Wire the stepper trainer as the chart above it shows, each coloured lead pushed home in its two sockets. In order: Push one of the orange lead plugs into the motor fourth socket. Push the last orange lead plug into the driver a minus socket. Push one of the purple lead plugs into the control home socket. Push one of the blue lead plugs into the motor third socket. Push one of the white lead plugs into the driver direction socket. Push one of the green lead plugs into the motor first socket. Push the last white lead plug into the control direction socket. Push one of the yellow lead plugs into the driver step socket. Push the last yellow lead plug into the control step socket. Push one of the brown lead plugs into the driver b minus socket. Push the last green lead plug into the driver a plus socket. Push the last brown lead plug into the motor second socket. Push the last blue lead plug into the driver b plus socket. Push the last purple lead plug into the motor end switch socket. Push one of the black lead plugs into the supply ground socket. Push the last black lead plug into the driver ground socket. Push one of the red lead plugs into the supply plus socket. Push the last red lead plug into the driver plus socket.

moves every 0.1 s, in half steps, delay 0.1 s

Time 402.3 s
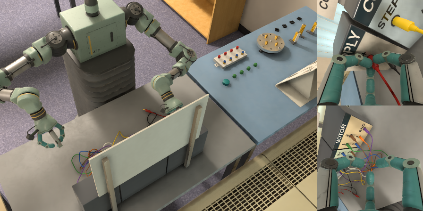C552 R407804435539585464447552566027t500479632i518511633m482511632e325776489 L542830480550545427416545470007t500515633i503498627m486493633e548815583

R578528581536524498500 L496496509t500504499i504498500m496499500e489520502
R580528584536526498500 L491492516t500500499i501500500m500501500e488522504
R583530587536528501500 L478482531t500504500i509495503m497497500e480536508
R585532588534528504500 L468474551500502500500i510494505e470552516
R585534588533528506500 L463466574505508503500i510494505e480548530
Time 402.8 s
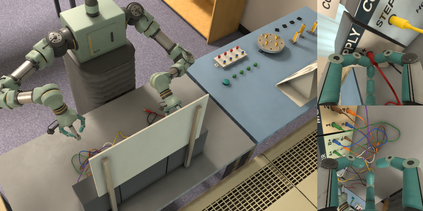C552 R426813455533593483464529589027t500479632i518511633m482511632e341780478 L538828484550546426416544470020t500520632i512493629m482491633e544823585

R587534589530528509500 L472462593510514507500
R587534589529528510500 L503458604514518507500
R588532590526528511500 L537460605516522509500i502499501
R587532589524528511500 L566464601517522507500
R587534589520528514500 L578466598519522508500
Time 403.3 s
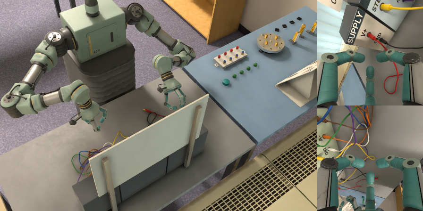C552 R443820473525597496481509598027t500479632i518511633m482511632e358780470 L539821503539554425411542484026t500522632i518490632m481490633e548824596

R586534591517528514500 L582466596519522508500
R586534591514528515500 L582464593518522510500
R584534590513528514500 L582464593517522507500
R585534588510528514500 L580464592517522507500
R585534588507528515500 L580466592518522505500
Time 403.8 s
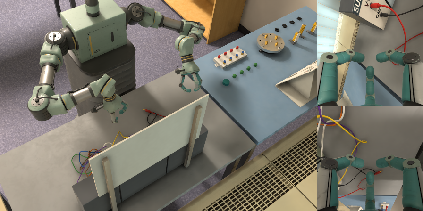C552 R464830495513599504505495600027t500479632i518511633m482511632e393778466 L558814526521567429407537508027t500522632i518489632m481490633e561801631

R584534590505526513500e641504524 L581466590518522505500
R582534588502526511500e639508535 L581464590517522504500
R582536588500526510500e631512542 L580464589518522503500
R581540587498526511500 L577466589518522503500
R576546584496526509500 L573468587519522501500
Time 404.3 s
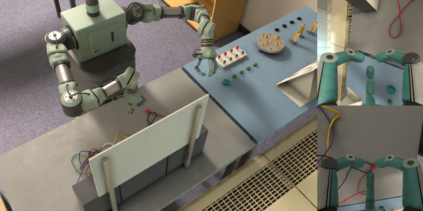C552 R482837513504600504524495597027t500479632i518511633m482511632e417778471 L575808545509576436409532526027t500522632i518489632m481490633e561788647

R563558568495524507500 L568470578516520501500
R544568550493520503500 L555474565514518500500
R521568526496514502500 L533482540
R505558511 L512490518
R499536502
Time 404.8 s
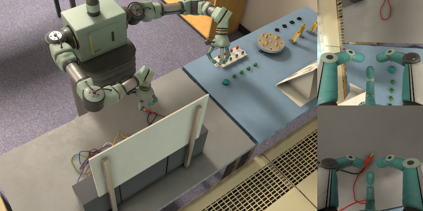C552 R493852525499600500539500592027t500479632i518511633m482511632e438786483 L588803560500582443413528541027t500522632i518489632m481490633e560781652

R497516501499500497500
hold
hold
R497496501
hold
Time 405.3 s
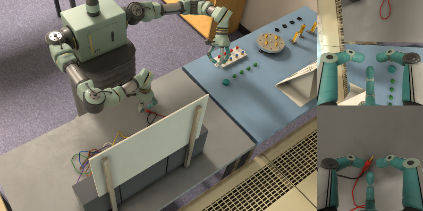C552 R493855525500600500539500592027t500479632i518511633m482511632e438788483 L588803560500583443413528541027t500522632i518489632m481490633e560781652

hold
R496496499 L494496498
R496496499
R496496499 L494496498
hold
hold
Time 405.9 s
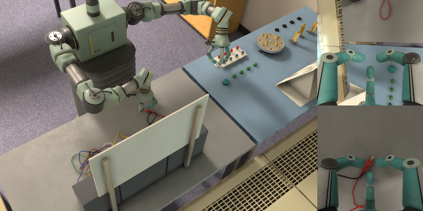C552 R493855525500600500539500592027t500479632i518511633m482511632e437787483 L588803559500583444413528540027t500522632i518489632m481490633e560781652

hold
R509506501500502500500t500496500i504502500m496502500
R520516502
R525528503e518532520
R522532503e514538519
R512530504
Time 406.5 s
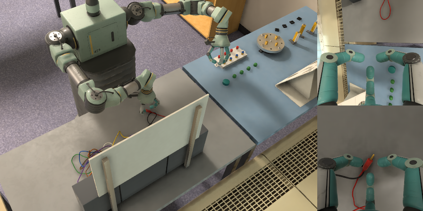C552 R496857525500600500540500592034t500475633i522513633m478513632e439790484 L587803559500583444413528540027t500522632i518489632m481490633e560782652

R503524502
hold
hold
hold
R497498501t500505500i496498500m503498500
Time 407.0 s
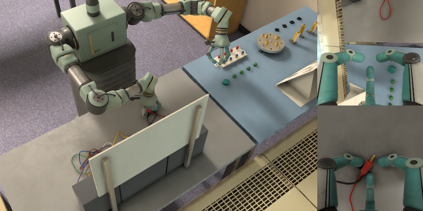C552 R498862526500600500540500592035t500475632i522513633m478513632e440795486 L587803559500583444413528540027t500522632i518489632m481490633e560782651

Rt500506500i495497500m504497500
hold
Rt500503500i495497500m504498500
Rt500502500i495497500m504498500
Rt500503500i495497500m504498500
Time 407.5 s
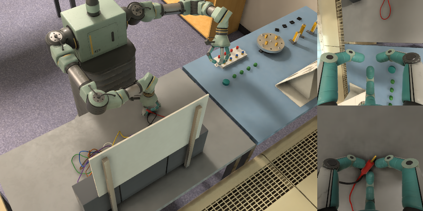C552 R498862526500600500540500592023t500481633i516510633m482510632e440795486 L588803559500583444413528540027t500522632i518489632m481490633e560782651

Rt500503500i495497499m504498500
Rt500499500i500500499m504498500
Rm504497500
Rm504497500
Rt500501500i500499500m500499500
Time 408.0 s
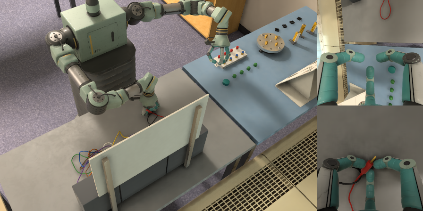C552 R498862526500600500540500592017t500481633i514509632m488507633e440795486 L588803559500583444413528540027t500522632i518489632m481490633e560782651

Rt500504498i497497498m502499498
Rt500506497i494496496m504497496
Rt500506496i493496495m506496495
Rt500505497i494496497m504497497
Rt500506497m503497498
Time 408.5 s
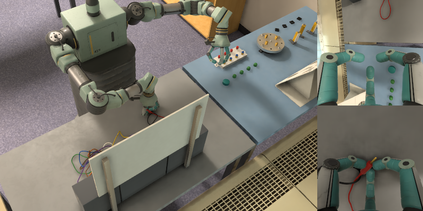C552 R498862526500600500540500592011t500483632i511508630m491506630e440795486 L587803559500583444413528540027t500522632i518489632m481490633e560782651

Ri498496499
Rm502496499
hold
hold
hold
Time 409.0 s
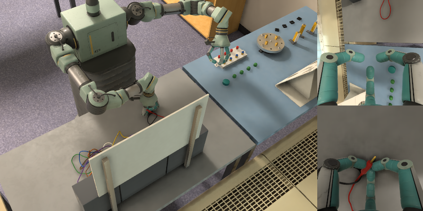C552 R498862526500600500540500592010t500483632i509507631m492506631e440795486 L588803559500583444413528540027t500522632i518489632m481490633e560782651

Rt500505497i501496499m499497499
Ri501496500
hold
hold
R489480505
R479462510m499496500
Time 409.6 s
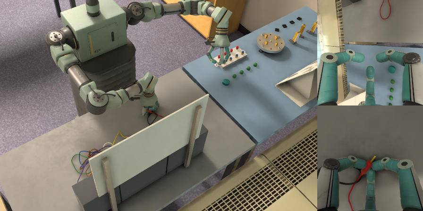C552 R498862526500600500540500592010t500483632i510507631m492507631e440794486 L588803559500583444413528540027t500522632i518489632m481490633e560782651

R453456519
R433468527
R421492533
R426514529
R444530522i501496499
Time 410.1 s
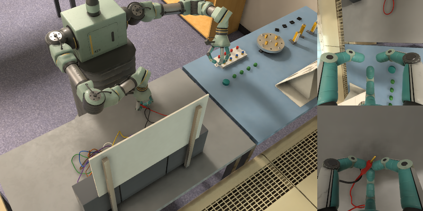C552 R486857530500600500540500592010t500483632i510507631m491506632e435789482 L587803559500582443413528540027t500522632i518489632m481490633e560782651

R465532515t500504497i501497499m499497499e486538500
R483522507t500501499i500499500m500499500e493528503
Rt500499500i501500500m499501500
Rt500498500i502501500m498501500
R497498501t500497500i503502500m497502500
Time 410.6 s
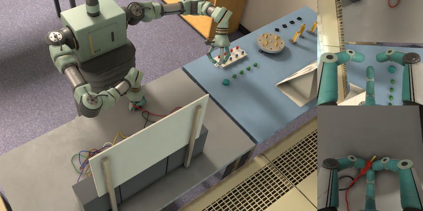C552 R480862533500600500540500592012t500481633i510507631m491506631e433794481 L588803559500583444413528540027t500522632i518489632m481490633e560782651

Rt500496499i504502500m496502500
Rt500489500i512506501m487507501
Rt500492500i512506501m487506501
Rt500496500i509504501
hold
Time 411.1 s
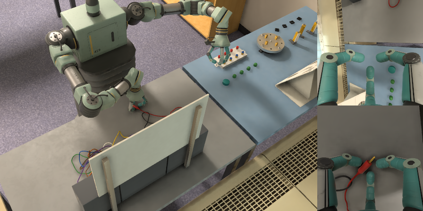C552 R480862533500600500540500592034t500471633i520513632m480512632e433794481 L587803559500583444413528540027t500522632i518489632m481490633e560782651

Rm498501500
hold
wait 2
R497494501
R497480501
R497460501
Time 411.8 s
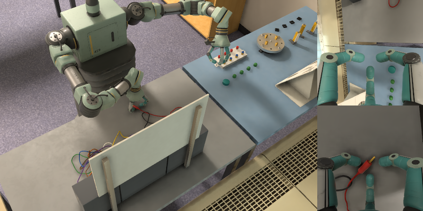C552 R480861533500600500540500592041t500471632i524514632m475514632e434793481 L588803559500583444413528540027t500522632i518489632m481490633e560782651

R497442501
R499436502
R497452501
hold
hold
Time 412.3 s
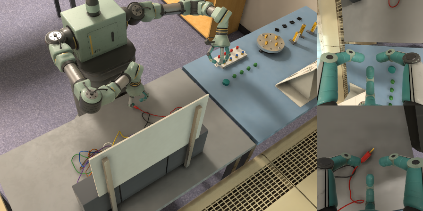C552 R481851533500600500540500592041t500471632i524514632m475514632e435784480 L588803559500582443413528540027t500522632i518489632m481490633e560782651

hold
hold
R491474492t500506500i496498500m504498500 L470506494504514501500
R480452479500498500500e480468486 L443516487508528503500
R461440454497488501500i496497500m504498500e454458471 L420524482512538504500
R444444430496478502500t500503500i497498500m504498500e430464461 L413526479512542504500
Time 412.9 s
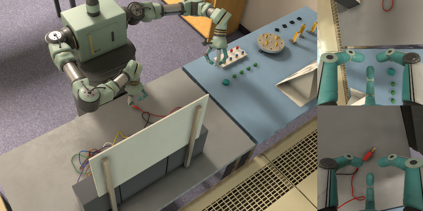C552 R478845529500600499538501593032t500477632i521512632m479512632e431778477 L580806558492585447419525553027t500522632i518489632m481490633e561783649

R431452413494472501500t500500499i498498499m502498499 L411528477512544504500
R425454407493468503500t500501500i499499500m502499500 L412528476509546504500
R424458406493468503500t500499500i498499499m502499499 L414528477509546504500
R425458407492468502500t500502499i495498498m505498498 L414528480508546503500
R425458407492468502500t500501500i499500500m501500500e388488476 L414528480507546505500
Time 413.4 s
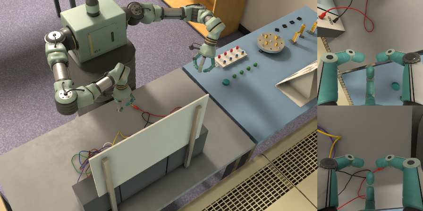C552 R464836511499600495518505598027t500477632i518510632m482510632e413773469 L562812553475588459439519577027t500522632i518489632m481490633e562787642

R425458407492468502500t500501501i501501501m499501501 L414526480505546503500
R425458407492468502500 L415528478505546503500e504530437
R426460407493468500500 L415528478505546503500e503534436
R426458407493468500500 L415528478504546505500e501534432
R424458406493468500500 L417526479501546506500e498532433
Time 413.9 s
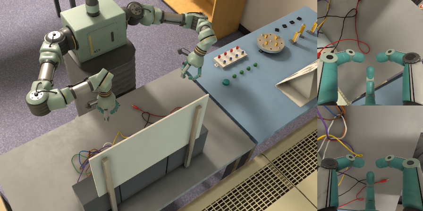C552 R448827489501599490493510599026t500479633i518511632m482511632e386770465 L543819548460588474469514594027t500522632i518489632m481490633e564792630

R424458406491468499500 L417526479499546504500e495532433
R425460407491468499500 L419526480499546504500e491534428
R425458407491468499500 L419526480499546504500
R427458406493468500500 L419526480499546504500
R427458406494468498500 L419528480498546503500
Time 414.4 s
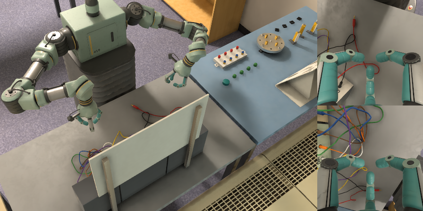C552 R432818468506599485469516594026t500479633i518511632m482511632e362771469 L525825544451587490504513599027t500522632i518489632m481490633e563800616

R425458407492468497500 L419526480497546505500
R425458407492468497500 L422526480497546505500
R424458409492466497500 L422526480497546505500
R427458408492466497500 L422526480497546505500e466536423
R428460411493468495500 L422526483495546507500e460538424
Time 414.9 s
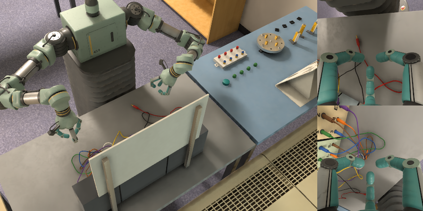C552 R414808444513598482445522580026t500479633i518511632m482511632e343773476 L505832539447585509542517589027t500522632i518489632m481490633e557807596

R436462420493472495500 L422526483494544508500e456538426
R446468434493476495500 L424528484493544507500e455534428
R467478460 L426532483493544507500e455530432
L431540484493546507500e457522436
L443550487493544507500
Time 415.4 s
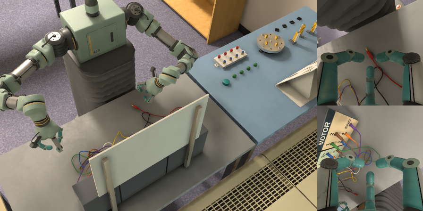C552 R404803430518597482434526570026t500479633i518511632m482511632e340773478 L488840535448582524569523569027t500522632i518489632m481490633e547814581

R501496503 L459560493493542507500
R502496504499500502500 L477562499494532505500e469530481
L490556500496520502500
L499536502
L501516503
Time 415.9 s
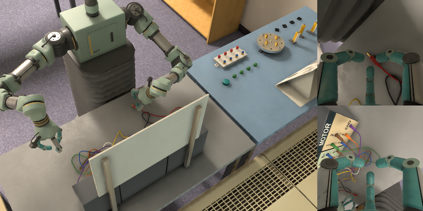C552 R404803430518597481433526570026t500479633i518511632m482511632e340773478 L483852534452582532581528551027t500522632i518489632m481490633e541820576

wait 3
L501498503
hold
R502496504 L504500505
R504496505
hold
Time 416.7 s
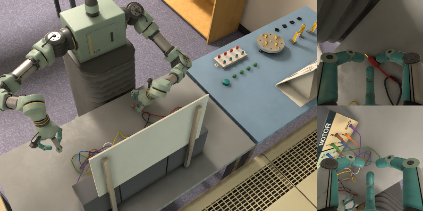C552 R404803430518597481434526570026t500479633i518511632m482511632e340773478 L483853534452582532581528551027t500522632i518489632m481490633e541821577

hold
hold
L492504494499502502500
L483512486497504501500
L479524481497504501500
L481532485497504501500
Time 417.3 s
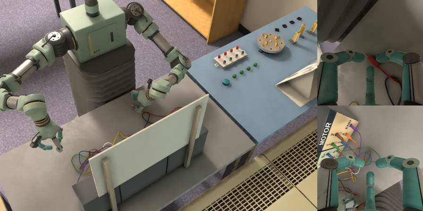C552 R404802431518597481433526570026t500479633i518511632m482511632e340773478 L482854533452582532582529550027t500522632i518489632m481490633e540822576

L488532492
L496524499
L501514503
hold
hold
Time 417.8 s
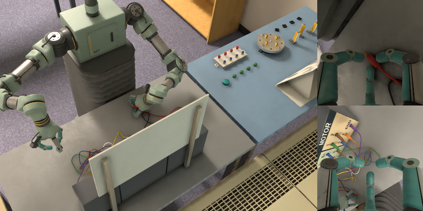C552 R404802431518597481433526570026t500479633i518511632m482511632e340773478 L480860530452582532583529548026t500521632i518489632m481490633e536826575

hold
Lt500496501i497502500m504502500
Li496502500
Lt500496501i496503500m504502500
Lt500496500i496503500m504502500
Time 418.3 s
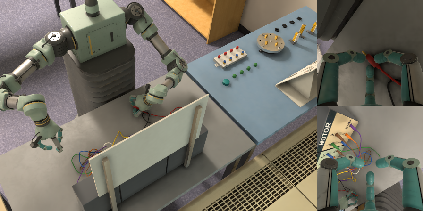C552 R404803430518597481433526570026t500479633i518511632m482511632e340773478 L480860530453582532583529548018t500517632i515491633m485491633e536826575

Lt500496500i496502500m504502500
Lt500496500i495502500m504503500
Lt500501500i499500499m501501499
Lt500498498i496503497m505503496
hold
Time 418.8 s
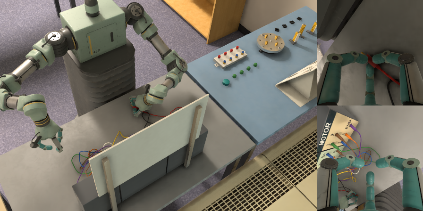C552 R404803430518597481433526570026t500479633i518511632m482511632e340773478 L480861530452582532583529548012t500514633i512493632m487492633e536826575

Lt500497498m505503497
L501498503t500496498i497502499m505504497
L501492503m505504496
L501486503t500495497i497502499m506505495
L501478503
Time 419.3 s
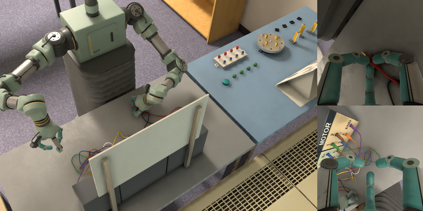C552 R404803430518597481433526570026t500479633i518511632m482511632e340773478 L480860530452582532583529548009t500514632i509495631m488492632e536826575

L501474503i498501500
L501478503i499500500m506506495
hold
hold
hold
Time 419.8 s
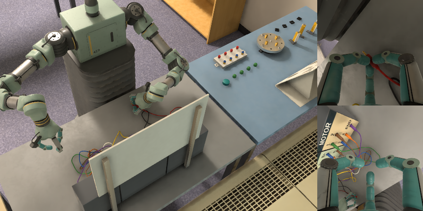C552 R404802430518597481433526570026t500479633i518511632m482511632e340773478 L480857530452582532583529548009t500514632i508496630m488492633e537823574

L501478503500496500500t500495496i499500500m506507494e502494497
L501458503499488502500t500494496i498501500m507508494
L502446497498476503500m507508493
L506448492498464506500
L507452486497458508500
L508454481495454507500m507509493
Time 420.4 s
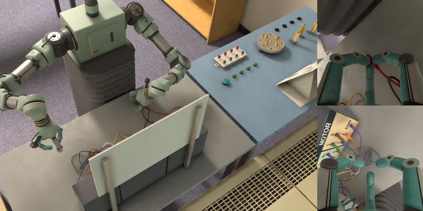C552 R404803430518597481433526570026t500479633i518511632m482511632e340773478 L480849529447581525575531558009t500514632i508496631m488493633e540821576

L506456477495454507500e510506521
L507456476495454507500e506508519
L508458474494454505500t500493495i499500501
L508458474494454505500
L507460473492454504500
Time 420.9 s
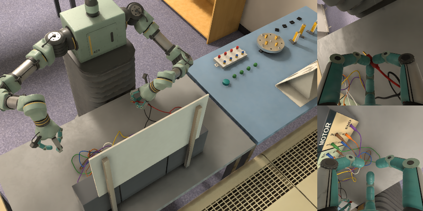C552 R404803430518597481434526570026t500479633i518511632m482511632e340773478 L481839523439579502549536579009t500514632i508496631m488493633e543821581

L508460471492454504500
L506462470493454503500e498506506
L506464467493454503500i501500501m508509492
L504468466493454503500
L503470463492454502500
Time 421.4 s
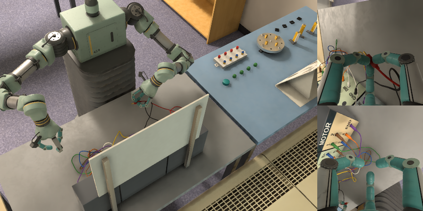C552 R404802431518597481433526570026t500479633i518511632m482511632e340773478 L483830514442577473514542590009t500514632i508496631m488493633e544822583

L505472462492454502500
L504472459490454500500
L504476459491454499500e486504478
L502478458491454499500e482506473
L502482458494454498500e478504468
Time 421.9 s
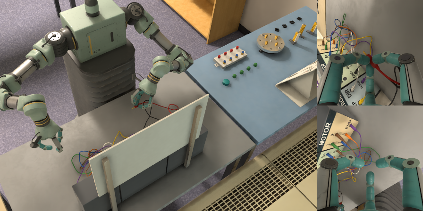C552 R404802431518597481433526570026t500479633i518511632m482511632e340773478 L484825504456574450482547586009t500514632i509495631m488493633e542822580

L502484458492454497500
L502486455492454497500
L502488455492452497500t500492494
L500490454493452495500
L500490454493454495500
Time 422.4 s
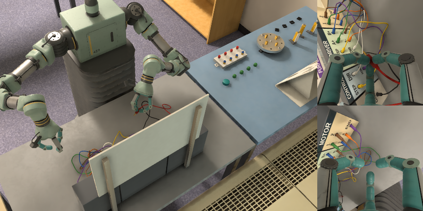C552 R404803430518597481433526570026t500479633i518511632m482511632e340773478 L485823494475572435457551574009t500514632i509495631m488493633e538821573

L500490454493454495500e455494445
L500488454495454494500e452494443
L500488454495454494500m509510492
L500488454495454494500m509510491
L503490453497454493500m508509492
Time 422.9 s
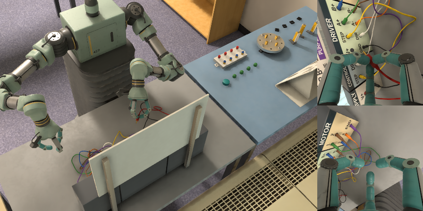C552 R404803430518597481433526570026t500479633i518511632m482511632e340773478 L486821482503570429436556552009t500514632i509495631m488493633e529819561

L503492453497452493500
L504494452497452493500
L504496452497454493500m509510491
L506500453498454492500
L507506454498454492500t500491493i499501500m510510490
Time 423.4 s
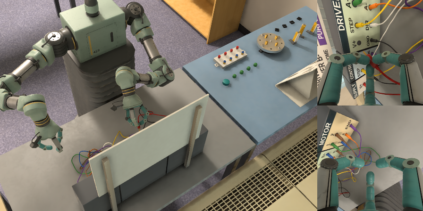C552 R404803430518597481433526570026t500479633i518511632m482511632e340773478 L488820469535568435424561523009t500514632i509495631m488493633e512815546

L510514458498454492500i498502499m511511489
L513520463500454493500t500490493i497502499
L517528465500458493500
L518534466502462494500t500491493
L520536470501476496500
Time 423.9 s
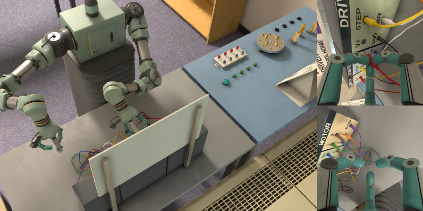C552 R404803430518597481433526570026t500479633i518511632m482511632e340773478 L491824461557565450424565499009t500514632i509495632m488493633e499813540

L520532475e500468486
L515522486e512478494
L511508495
Lt500492494i499500500m509510491
Lt500493495i500500501m507509492
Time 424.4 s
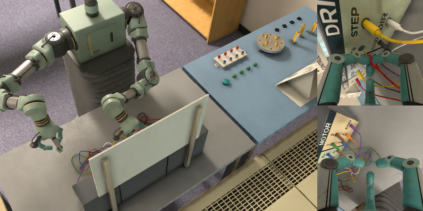C552 R404802430518597481433526570026t500479633i518511632m482511632e340773478 L495831455563564457426567491009t500514632i509495632m488493633e497809537

Lm508509492
L499496504
hold
hold
L498496506
hold
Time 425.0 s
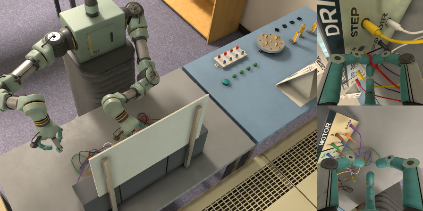C552 R404803430518597481434526570026t500479633i518511632m482511632e340773478 L495831455563564457426567491009t500514632i509495632m488493633e497809537

L498496506
hold
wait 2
L502496501
L502496497
L503496495
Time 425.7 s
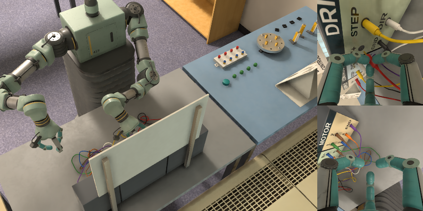C552 R404803430518597481433526570026t500479633i518511632m482511632e340773478 L495830455563564457426566491009t500514632i509495632m488493632e497809537

L503496495
hold
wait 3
L501496503
hold
L502496501
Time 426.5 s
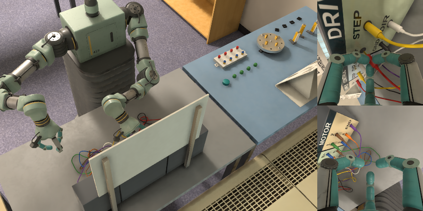C552 R404803430518597481433526570026t500479633i518511632m482511632e340773478 L495830454563564457426567491009t500514632i509495632m488493632e497807537

L503498499
L503498499
L503496499
L503496499498500499500
L504496498
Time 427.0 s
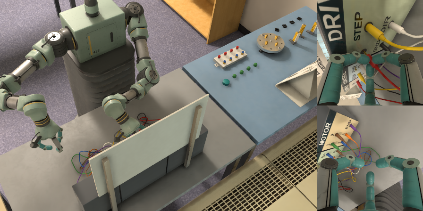C552 R404803430518597481433526570026t500479633i518511632m482511632e340773478 L496830453563564457426566491009t500514632i509495632m488493632e497807536

hold
hold
hold
L502498501493504495500t500492494i499501499m509509492
L503498502488506492500i498502498m510510491
